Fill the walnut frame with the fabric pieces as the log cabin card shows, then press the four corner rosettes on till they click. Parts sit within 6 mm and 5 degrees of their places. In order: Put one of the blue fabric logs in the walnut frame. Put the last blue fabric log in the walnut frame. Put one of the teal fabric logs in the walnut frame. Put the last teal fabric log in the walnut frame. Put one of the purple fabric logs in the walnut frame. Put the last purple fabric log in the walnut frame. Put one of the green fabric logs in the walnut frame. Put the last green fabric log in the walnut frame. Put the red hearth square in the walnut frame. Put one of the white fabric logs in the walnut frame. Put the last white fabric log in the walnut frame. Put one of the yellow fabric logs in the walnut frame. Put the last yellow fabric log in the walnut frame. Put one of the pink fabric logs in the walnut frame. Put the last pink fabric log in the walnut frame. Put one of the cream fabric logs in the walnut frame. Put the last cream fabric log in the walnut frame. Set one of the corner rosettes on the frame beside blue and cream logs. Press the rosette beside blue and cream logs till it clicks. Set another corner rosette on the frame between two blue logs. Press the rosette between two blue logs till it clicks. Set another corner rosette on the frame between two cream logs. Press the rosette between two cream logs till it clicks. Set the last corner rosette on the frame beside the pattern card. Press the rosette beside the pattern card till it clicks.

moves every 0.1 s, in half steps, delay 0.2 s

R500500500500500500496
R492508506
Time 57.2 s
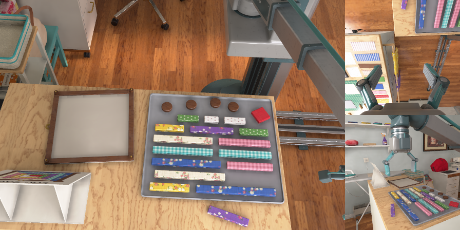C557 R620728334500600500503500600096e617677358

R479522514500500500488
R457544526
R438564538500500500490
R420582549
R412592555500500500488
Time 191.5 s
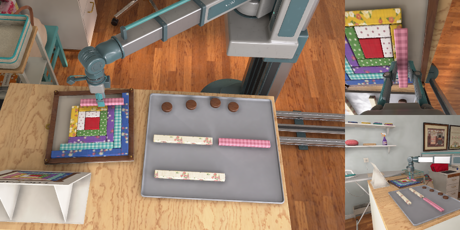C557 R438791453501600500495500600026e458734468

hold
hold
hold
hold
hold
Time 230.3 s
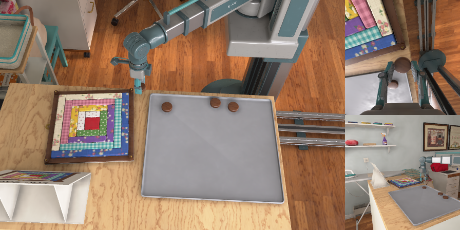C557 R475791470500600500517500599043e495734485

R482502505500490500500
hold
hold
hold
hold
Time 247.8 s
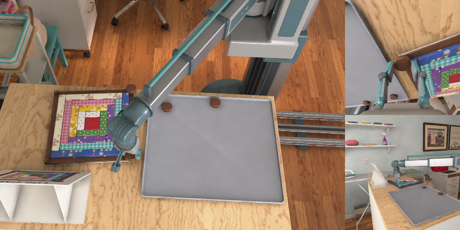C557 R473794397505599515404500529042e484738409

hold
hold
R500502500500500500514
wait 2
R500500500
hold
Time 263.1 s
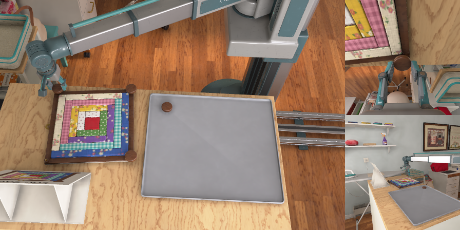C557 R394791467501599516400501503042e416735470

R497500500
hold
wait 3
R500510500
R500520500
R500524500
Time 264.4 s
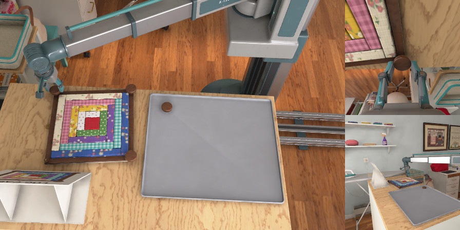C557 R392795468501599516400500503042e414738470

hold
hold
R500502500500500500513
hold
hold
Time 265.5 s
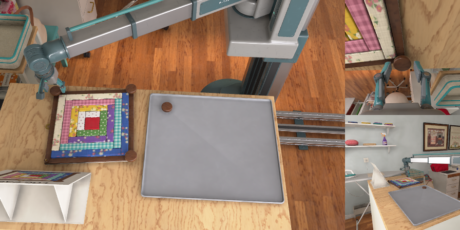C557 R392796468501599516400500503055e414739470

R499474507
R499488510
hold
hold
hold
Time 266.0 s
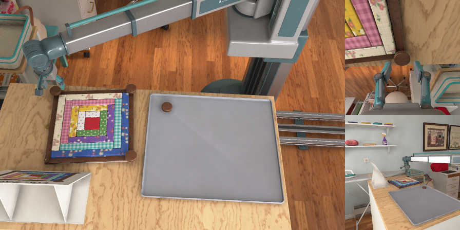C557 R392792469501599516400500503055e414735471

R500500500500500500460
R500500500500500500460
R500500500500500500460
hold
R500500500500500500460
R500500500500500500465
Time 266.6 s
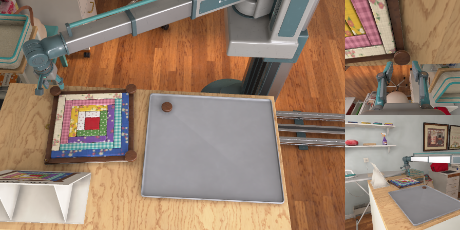C557 R392792469501599516400500503047e414735471

hold
hold
hold
hold
R500504500
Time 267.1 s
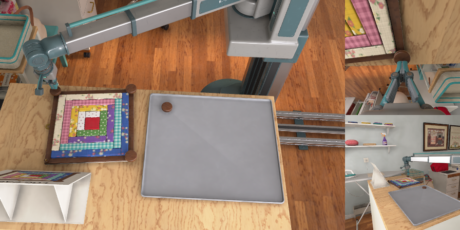C557 R392792469501599516400500503000e414735471

R500510500
R500518500
R500522500
R500524500
R500526500
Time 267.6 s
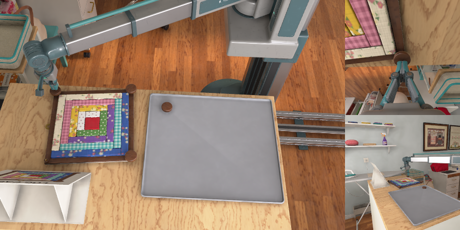C557 R392793469501599516400500503000e414736471

R500530500
hold
R500520500
R500506500
R499494499
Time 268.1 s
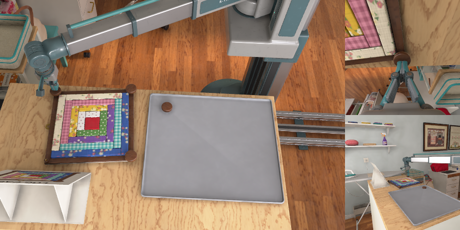C557 R392794469500599515400499503000e414738472

R499486499
R500482500
hold
hold
hold
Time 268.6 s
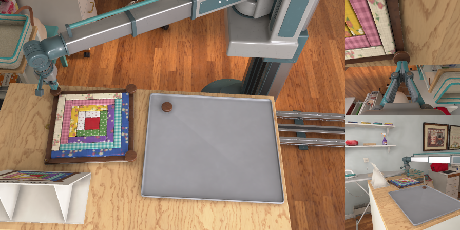C557 R392792469501599516400500503000e414736471

R500500500500500500540
R500500500500500500540
R500500500500500500540
R499500499500500500540
R500500500500500500539
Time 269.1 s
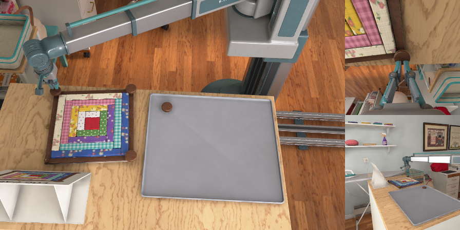C557 R392792469501599516400500503011e414735471

hold
hold
hold
R500500497
R500500492
R499506489
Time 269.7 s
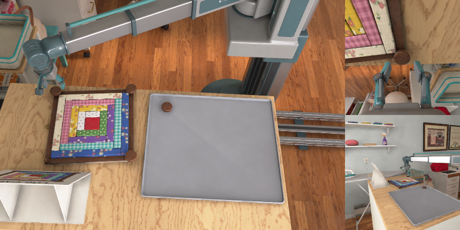C557 R392791469501599516400500503056e414735471

R500514492
R498522496
R500526500
R500522500
hold
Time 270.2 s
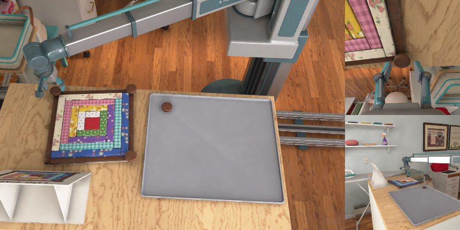C557 R392793468501599516400500503056e414737470

hold
hold
R500502500500500500480
hold
hold
hold
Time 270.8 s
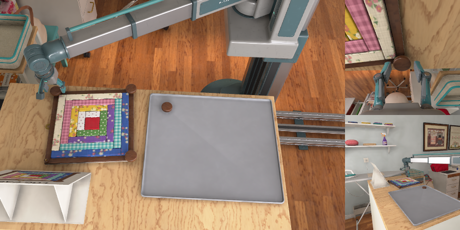C557 R392796468501599516400500503056e414739470

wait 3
R499496501500500500493
hold
hold
R500494500500500503504
hold
hold
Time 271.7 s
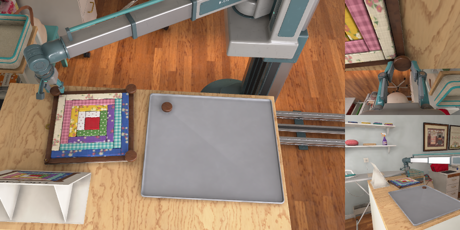C557 R392796468501599516400501503042e414739470

R499496501500500500500
R499496501
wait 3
R500498500
R500500500500500500510
R499500501500500500509
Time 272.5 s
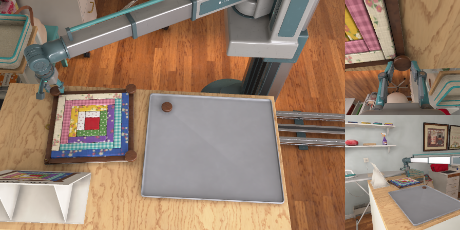C557 R392796468501599516400500503042e414739470

hold
R500502500
R501498499
R504482498
R513464498
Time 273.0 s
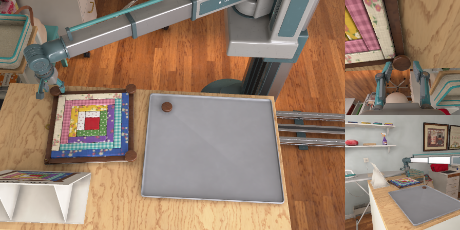C557 R392796468500599516400500503052e414739470

R546460493497500500500
R584464490494500500500
R618480486492500500500
R635492482492500500500
R642502480492500500500
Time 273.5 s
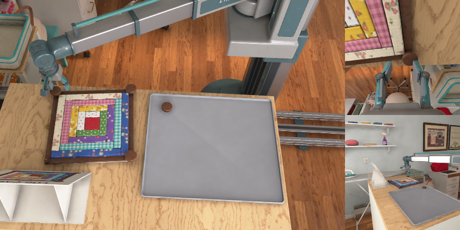C557 R400790467500599514400500503052e419734470

R642506480492500500500
R644506482492500500500
R644506482490500499500
R644506482490500499500
R644508482490500499500
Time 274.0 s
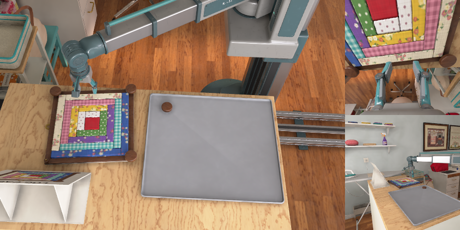C557 R428790463500600508400499503052e447733471

R644508482491500498500
R644506482493500499500
R644506482490500499500
R642506483492500500500
R642506483490500499500
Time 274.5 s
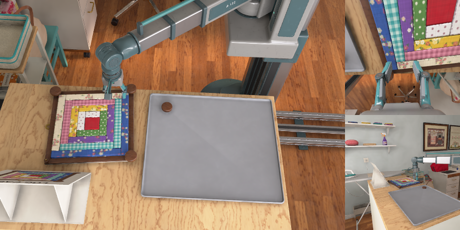C557 R457792459500600502400500503052e474734473

R644506482490500499500
R642506480490500499500
R641506482492500500500
R628506484493500499500
R610504486493500499500
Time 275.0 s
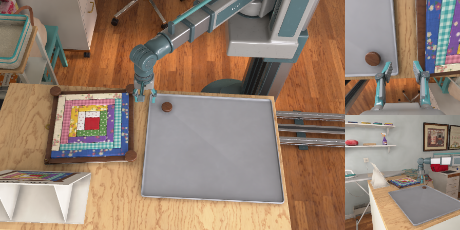C557 R486793455499600496400500503052e501735475

R579504490
R549502493
R524502497
hold
R503500500
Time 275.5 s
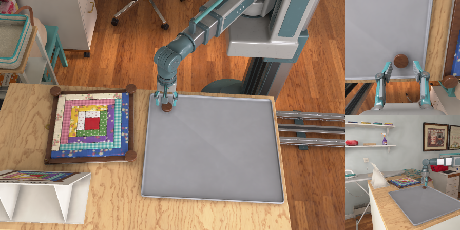C557 R503794453499600492400500503052e520736476

hold
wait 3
R500518500
R500536500
R500542500
R500534500
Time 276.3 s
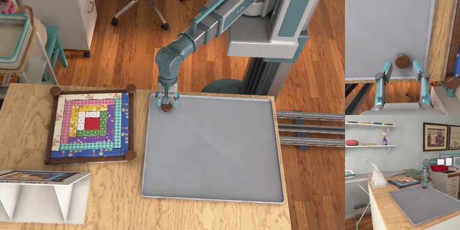C557 R504795453500600492400500503052e521737477

R500518500
hold
hold
R500502500500500500484
hold
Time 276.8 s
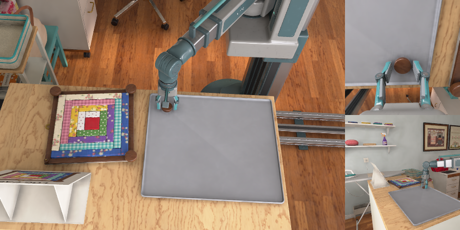C557 R504800453500600492400500503052e520742476

R500500500
hold
hold
hold
R500496500500500500490
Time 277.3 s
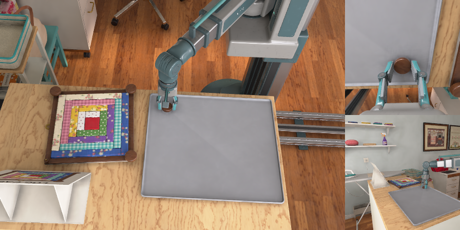C557 R504800453500600492400500503043e520742476

R500480500
R496458499
R475436486
R449426470
R417440452
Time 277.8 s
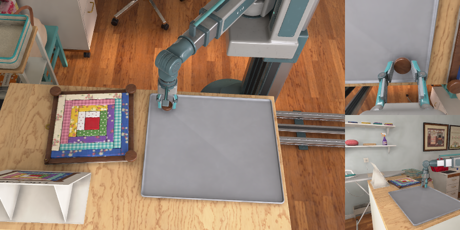C557 R504798453500600492400500503043e520739476

R392462437
R378484430
R372496427
R372502427499500501500
R372506427
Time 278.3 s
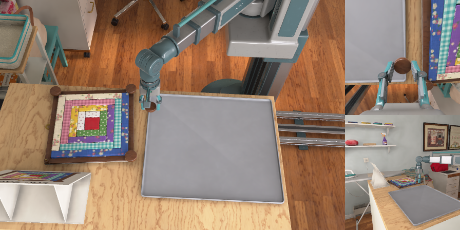C557 R486787442500600492400500503043e505731467

R372506427
R372506427
R372506427
R373506425
R372506427
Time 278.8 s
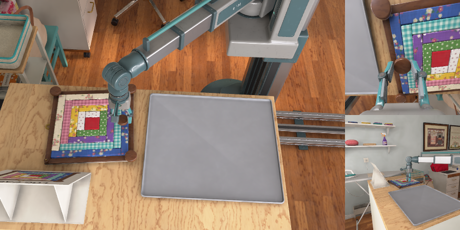C557 R463788429500600492400500503043e481731451

R372506427
R370506426
R372506424
R370506426
R372506427
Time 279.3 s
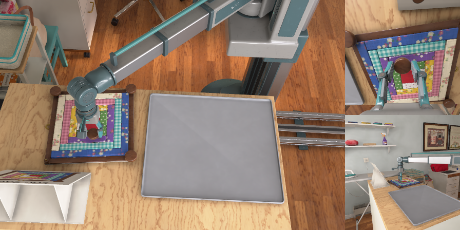C557 R435789413500600492400500503043e456732436

R372506427
R373506428
R385506433
R401506443
R429504460
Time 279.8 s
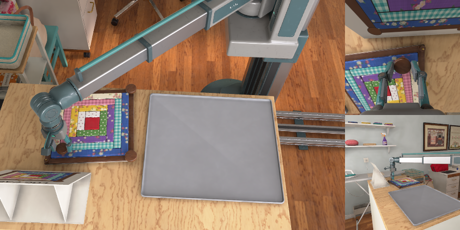C557 R411790400500600492400500503043e430734421

R453502474
hold
hold
hold
hold
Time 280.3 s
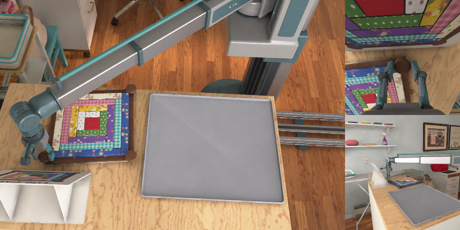C557 R397791391500600491400500503043e416734412

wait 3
R500510500
R500520500
R499524499
R499522499
R500516500
R500512500
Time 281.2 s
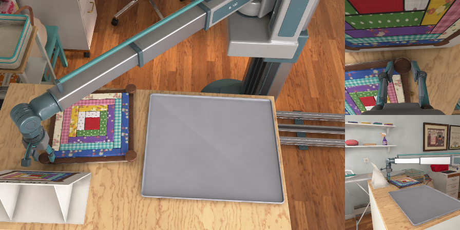C557 R397794391500600491400500503043e416736412

hold
R500504500
hold
hold
R500500500500500500513
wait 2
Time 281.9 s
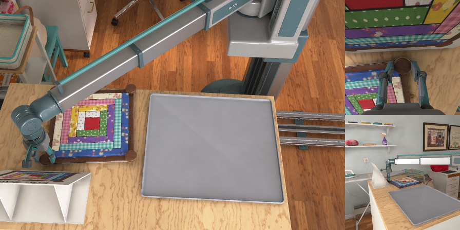C557 R397796391500600491400500503043e416739412

hold
hold
hold
R500492500
R500476500
R500470497
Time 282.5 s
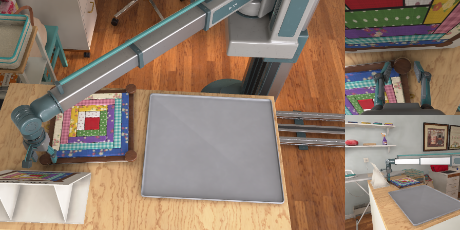C557 R397796391500600491400500503056e416739412

R499476489
R499488486
hold
hold
R501500499500500500460
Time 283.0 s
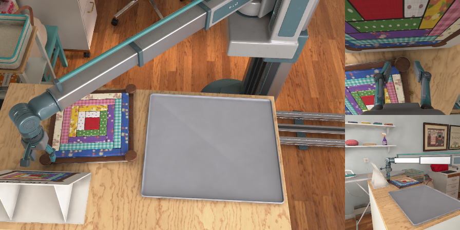C557 R397792390499600491400500503056e416735411

R500500500500500500460
R500500500500500500460
R500500500500500500460
R500500500500500500464
hold
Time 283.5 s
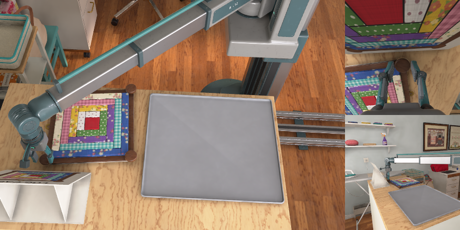C557 R397792389500600491400500503035e416735410

hold
hold
R500502500
R500508500
R500516500
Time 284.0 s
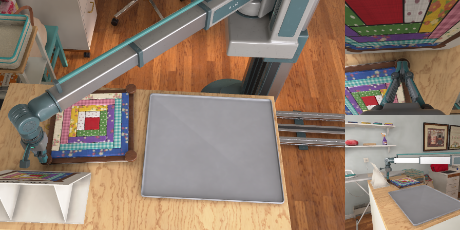C557 R397792389500600491400500503000e416735410

R500522500
R500526500
R500526500
R499534499
R499534499
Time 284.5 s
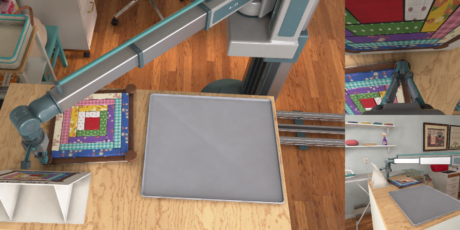C557 R397794389499600491400499503000e416737410

R499530499
R499516499
R499500499
R499490499
R500484500
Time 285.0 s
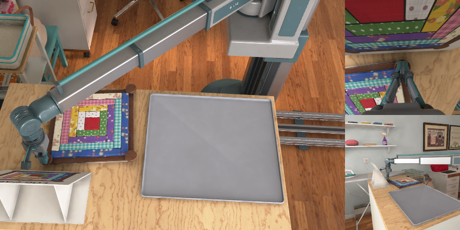C557 R397794389499600492400499503000e416738410

R500482500
hold
hold
R500500500500500500540
R500500500500500500540
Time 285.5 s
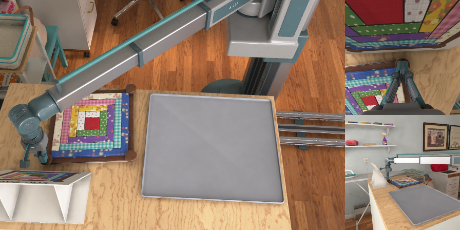C557 R397792389499600491400500503000e416735410

R500500500500500500540
R500500500500500500540
R500500500500500500540
R500500500500500500540
hold
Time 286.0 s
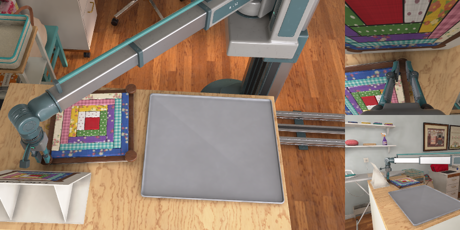C557 R397792389500600491400500503022e416735410

hold
hold
R499500507
R499502513
R501510514
R500518508
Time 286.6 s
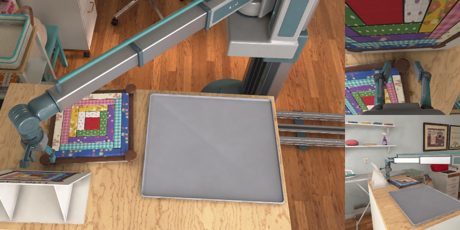C557 R397792389500600491400500503056e416735411

R500524503
R500526500
hold
R500510500
hold
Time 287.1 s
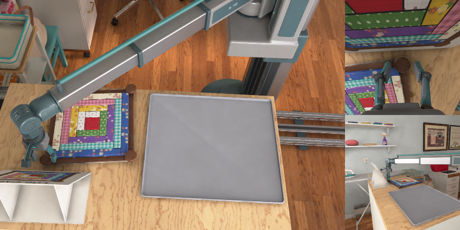C557 R397795391500600491400500503056e416738412

R500502500500500500480
hold
hold
hold
hold
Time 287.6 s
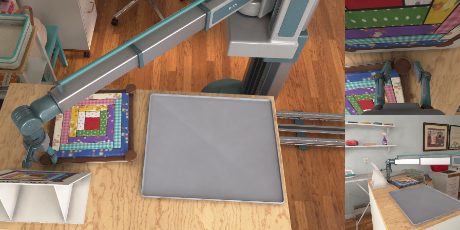C557 R397796391500600491400500503054e416739412

hold
hold
R500498500500500500492
R500496500
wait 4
R499498501500500500510
R499498501500500500509
hold
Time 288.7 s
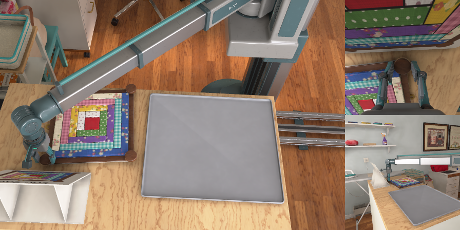C557 R397796391500600492400500503043e416739412

R500500500
R500498500
R501482499
R501458501
R506422505
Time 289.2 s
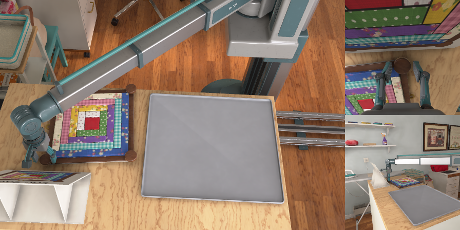C557 R396796391500600492400500503052e416739412

R513396512
R528380526
R544380537
R552394544
R552412544
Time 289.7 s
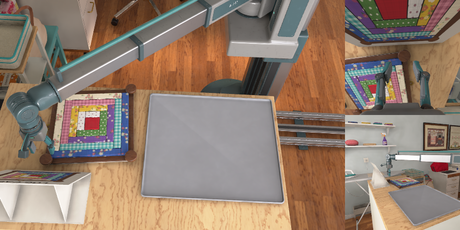C557 R398781393500600492400500503052e417725414

R540440536
R527464524
R513484512
hold
hold
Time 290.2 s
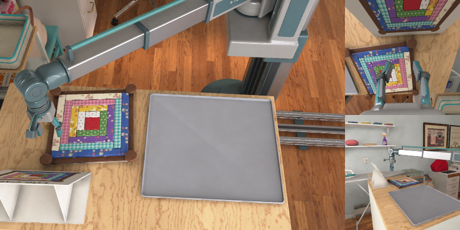C557 R408764401500600491400500503052e426710421

hold
hold
hold
hold
hold
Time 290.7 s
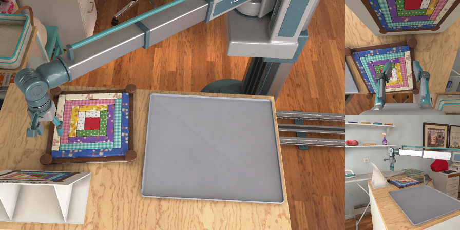C557 R408764401500600492400500503052e427710422

hold
hold
hold
hold
hold
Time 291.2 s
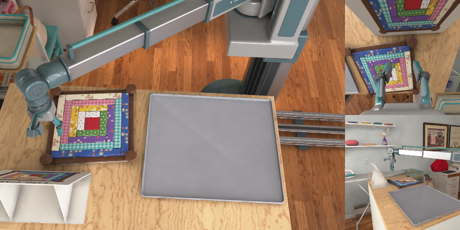C557 R408764401500600492400500503052e427710422

done
